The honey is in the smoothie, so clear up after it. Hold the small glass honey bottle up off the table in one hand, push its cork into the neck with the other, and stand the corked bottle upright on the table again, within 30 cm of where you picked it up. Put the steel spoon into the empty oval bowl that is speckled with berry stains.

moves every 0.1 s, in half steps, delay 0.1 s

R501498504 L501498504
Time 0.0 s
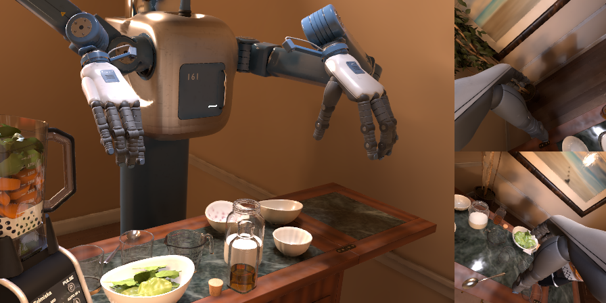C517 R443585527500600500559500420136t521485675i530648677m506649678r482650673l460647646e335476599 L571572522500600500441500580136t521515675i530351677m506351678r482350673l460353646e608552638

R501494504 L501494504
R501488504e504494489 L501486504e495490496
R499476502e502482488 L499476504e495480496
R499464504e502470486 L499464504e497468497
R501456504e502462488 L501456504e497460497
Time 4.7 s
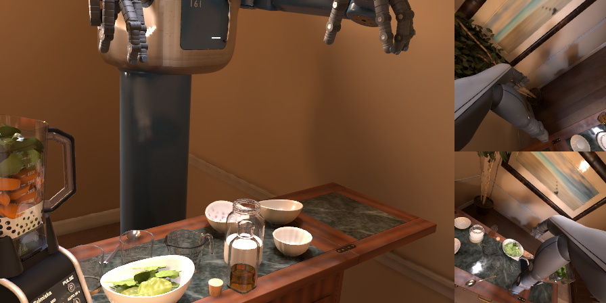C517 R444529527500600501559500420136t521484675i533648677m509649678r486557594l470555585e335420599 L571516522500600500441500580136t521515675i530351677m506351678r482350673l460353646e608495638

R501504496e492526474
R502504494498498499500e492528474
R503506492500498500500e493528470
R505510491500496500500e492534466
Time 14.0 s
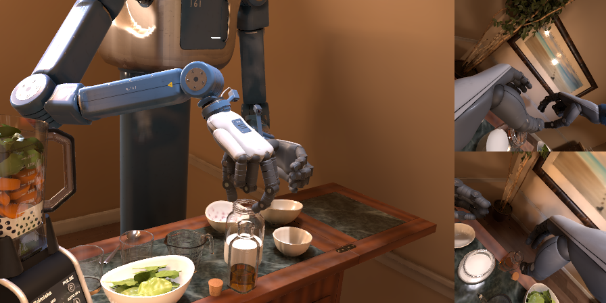C517 R517605508500600500579500438052t521530676i534603678m509603678r486557594l470555585e389567558 L535595545460500408408501540096t521492677i529375678m506375678r482374673l462375655e536606723

hold
hold
hold
L501496504
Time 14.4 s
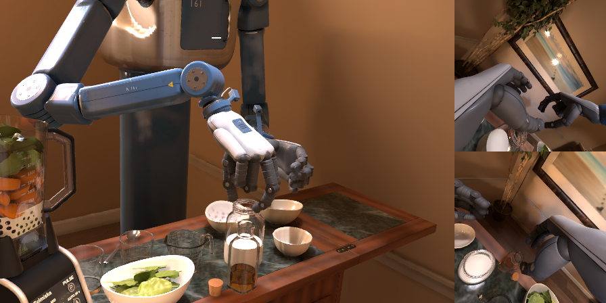C517 R517605508500600500579500438052t521530676i534603678m509603678r486557594l470555585e389567558 L535595545460500408408500540096t521492677i529375678m506375678r482374673l462375655e535606723

L501496504
L501496504
hold
hold
R501508504
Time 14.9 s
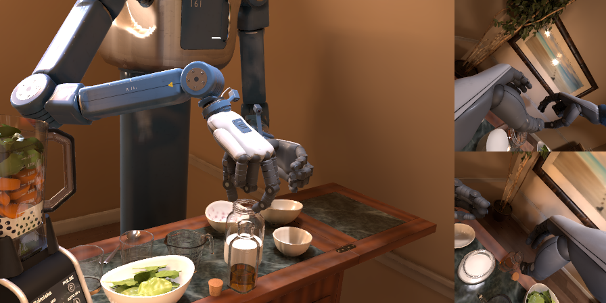C517 R517605508500600500579500438052t521530676i534603678m509603678r486557594l470555585e389567558 L535595545460500408408500540096t521492677i529375678m506375678r482374673l462375655e535606723

R503522505
R506542508
R508554509
R506560508
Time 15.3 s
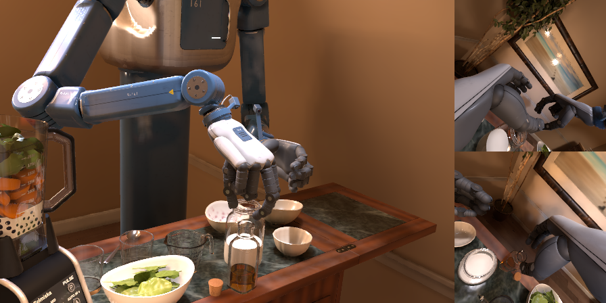C517 R518613509500600500579500438052t521530676i534603678m509603678r486557594l470555585e390569560 L535595545460500408408500540096t521492677i529375678m506375678r482374673l462375655e535606723

R503552505
R501538504
R501524504
R501508504
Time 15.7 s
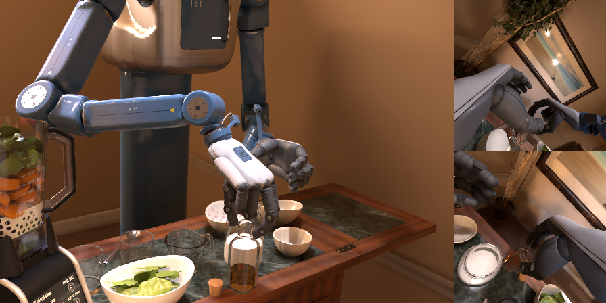C517 R519622509500600500579500438052t521530676i534603678m509603678r486557594l470555585e390572563 L535595545460500408408500540096t521492677i529375678m506375678r482374673l462375655e535606723

hold
hold
R501498503
hold
Rt500503500i500497500m500497500
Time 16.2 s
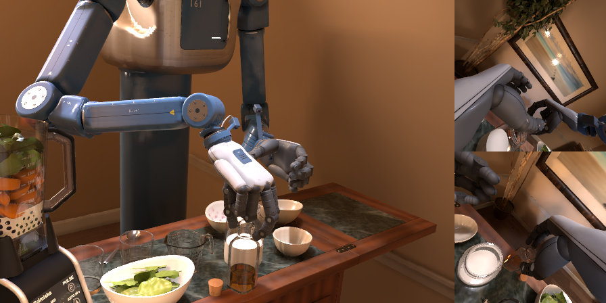C517 R519623509500600500579500438052t521530676i534603678m509603678r486557594l470555585e390572563 L535595545460500408408500540096t521492677i529375678m506375678r482374673l462375655e535606723

Rt500504500i500496500m500495500
Rt500504500i500496500m500495500
Rt500504500i500496500m500495500
Rt500503500i500496500m500495500
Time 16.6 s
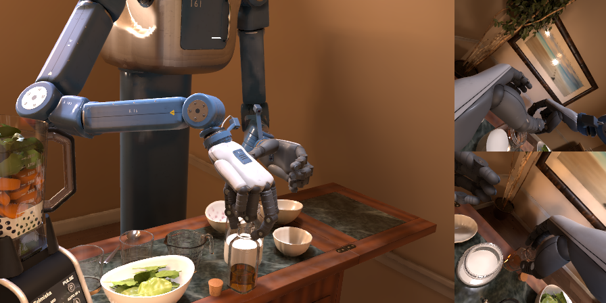C517 R519623509500600500579500438042t522534676i534598678m509597678r486557594l470555585e390572563 L535595545460500408408500540096t521492677i529375678m506375678r482374673l462375655e535606723

Rt500503500i500496500m500495500
Rt500503500i500496500m500495500
Rt500504500i500496500m500501500
Rt500504500i500496500m500502500
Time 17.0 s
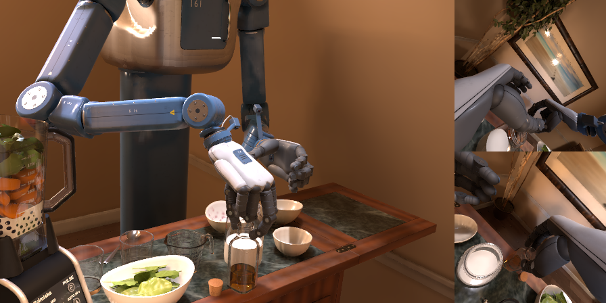C517 R519623509500600500579500438034t522538676i534593678m509593678r486557594l470555585e390572563 L535595545460500408408500540096t521492677i529375678m506375678r482374673l462375655e535606723

Rt500498500i500496500
Ri500496500
Ri500496500
Rt500507499i500498500m500496499r500500499
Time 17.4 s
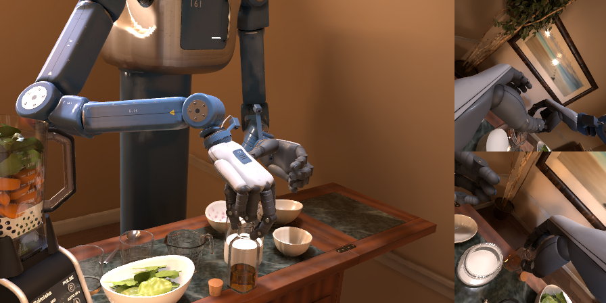C517 R519623509500600500579500438035t522536677i534589678m509595678r486557594l470555585e390572563 L535595545460500408408500540096t521492677i529375678m506375678r482374673l462375655e535606723

Rt501522495i499492497m500490496r500500496l500501497
Rt503534490i498486495m500485494l501500496
Rt502526492i498488496m499487495r500500496l501501496
R499490504t502523493r500500496l501501496
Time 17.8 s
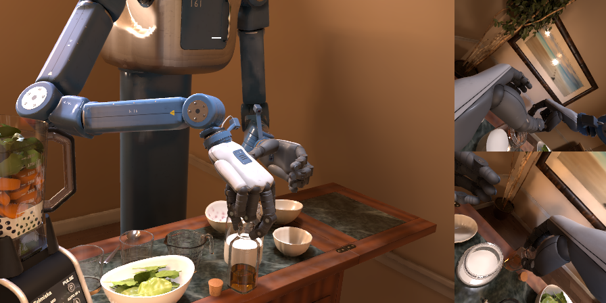C517 R519623509500600500579500438027t522542676i534587677m509593678r486557590l470556581e390572563 L535595545460500408408500540096t521492677i529375678m506375678r482374673l462375655e535606723

R499480504m499486495r500500496
R501460504t501525492i498488496r500501496l500501497
R503432505500498500500t502529491i497486495m500484494r499501496l500501497
R502404507500496500500t502532489i497484495m500482493r499501496l500501497
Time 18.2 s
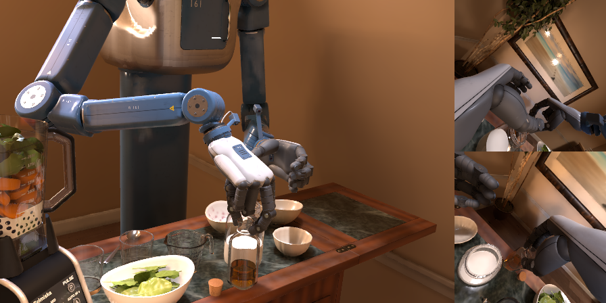C517 R519616509500600500579500438027t522542676i534587677m508593678r486558585l470557576e390571561 L535595545460500408408500540096t521492677i529375678m506375678r482374673l462375655e535606723

R502386507500494500500t502534488i497484494r499501496l500501497
R503378509500494500500l500501497
R503374509502494501500r500502498l500501498
R503376509502494501500
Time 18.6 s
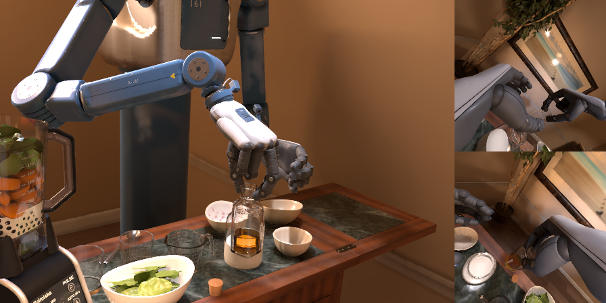C517 R519594510501600499581499441026t522542676i533587677m508593678r486559581l469559573e391564555 L535595545460500408408500540096t521492677i529375678m506375678r482374673l462375655e535606723

R503376509502492501500
R506386519499490502500r500502499
R514404534499484502500
R526434555501478503500
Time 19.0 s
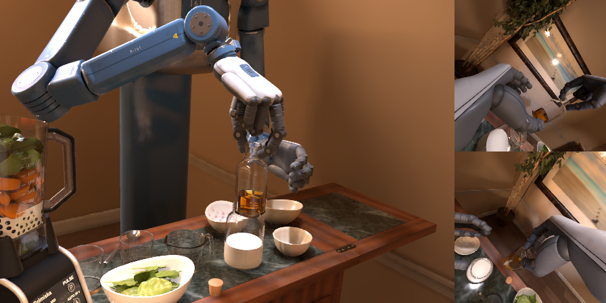C517 R521572513500600499585499447026t522542676i533587677m508593678r486561580l469559572e395557548 L535595545460500408408500540096t521492677i529375678m506375678r482374673l462375655e535606723

R534462575502472501500
R536484577502472501500
R528492562500478500500
R517494539500488500500
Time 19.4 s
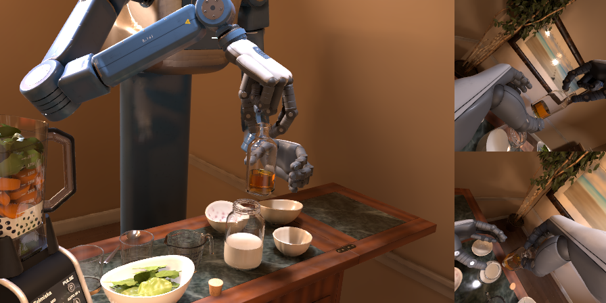C517 R527568527500600499593500463026t522542676i533587677m508593678r486561580l469559572e401557546 L535595545460500408408500540096t521492677i529375678m506375678r482374673l462375655e535606723

hold
hold
hold
hold
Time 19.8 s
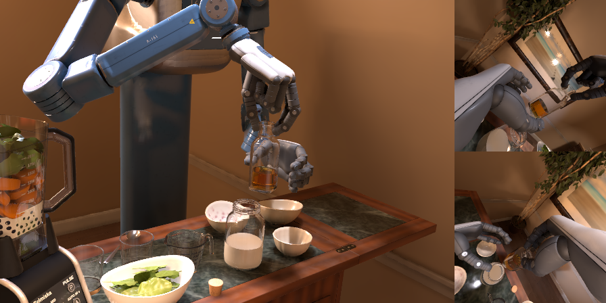C517 R528568528500600500594500465026t522542676i533587677m508593678r486561580l469559572e401557546 L535595545460500408408500540096t521492677i529375678m506375678r482374673l462375655e535606723

hold
hold
R503494505 L503498505
R504496506 L502498507
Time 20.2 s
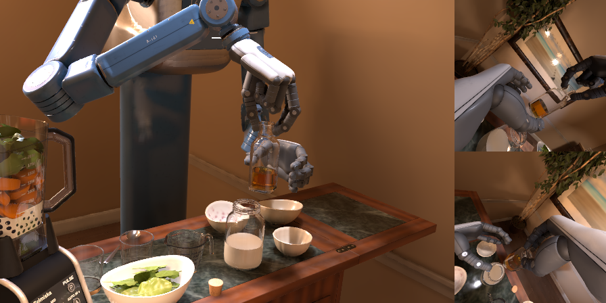C517 R528568528500600500594500465026t522542676i533587677m508593678r486561580l469559572e402557546 L535595545460500408408500540096t521492677i529375678m506375678r482374673l462375655e535606723

Rt501534488i498485495
hold
R499494504 L501496503
hold
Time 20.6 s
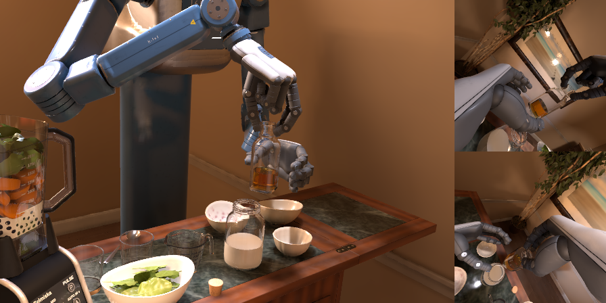C517 R528568529500600500594500465026t522542676i534586677m508593678r486561580l469559572e402557546 L535595545460500408408500540096t521492677i529375678m506375678r482374673l462375655e535606723

L500498500t500499500i500501500m500502500r500502500l499498500
L494498485t500496500i500504500m500505500r500505500l499502500
L488494467i500504500m500505500r500505500
L477492442t500496500i500504500m500505500r500505500l500504500e497500432
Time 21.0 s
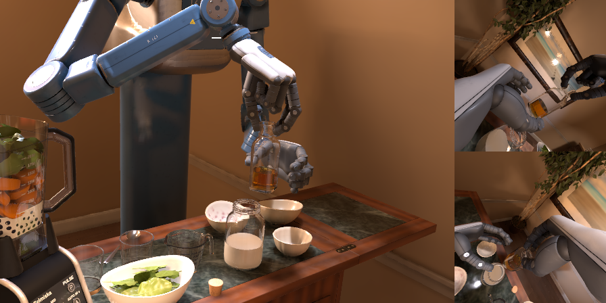C517 R528568529500600500594500465026t522542676i534586677m508593678r486561580l469559572e402557546 L534595542460500408408500540089t521489677i529378678m506380678r482378673l461376655e534606720

L470494425t500496500i500505500m500505500r500505500l500504500
L471494427t500496500m500505500r500505500l500504500
Rm500481492 L474496443t500496500i500505500m500505500r500505500l500504500
L486498472t500496500i500505500m500505500r500505500l500503500
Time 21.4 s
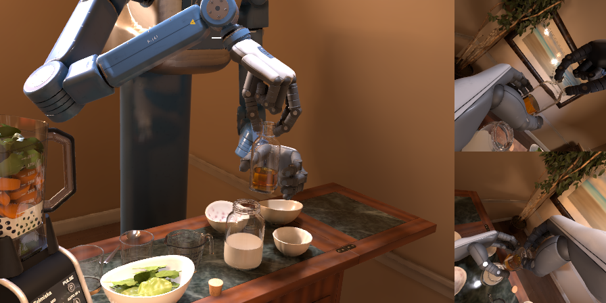C517 R528568528500600500594500465026t522542676i534586677m509593678r486561580l469559572e402557546 L528594527460499408408500540079t521485677i529383678m506386678r483385673l461382655e529606705

L494496494t500496500i500505500m500505500r500505500l500503500
Lt500496500i500505500m500505500r500505500l500503500
Lt500496500i500505500m500505500r500505500l500503500
Lt500496500i500505500m500505500r500505500l500503500
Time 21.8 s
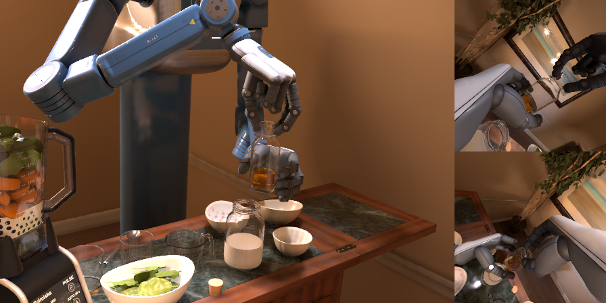C517 R528568529500600500594500465026t522542676i534586677m509593678r486561580l469559572e402557546 L528594526460500408408500540067t521480677i529390678m506392678r483391673l461386655e529606704

Lt500496500i501505500m500505500r500505500l500503500
Lt500495500i501505500m500505500r500505500l500503500
Lt500495500i500506500m500505500r500505500l500503500
Lt500495500i500506500m500499500r500505500l500503500
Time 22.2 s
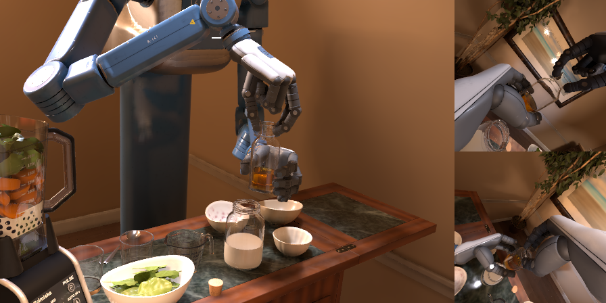C517 R528568529500600500594500465026t522542676i534586677m509593678r486561580l469559572e402557546 L528594526460500408408500540056t521475677i530397678m506398678r483397673l461390655e529606704

Lt500500499i500506500r499500500l500503500
Lt501487498i500506499m500505499r500502500l500506500
Lt502472494i499513497m500509498r500504499l500508500
Lt503461490i499519495m500511497r501505499l500507500
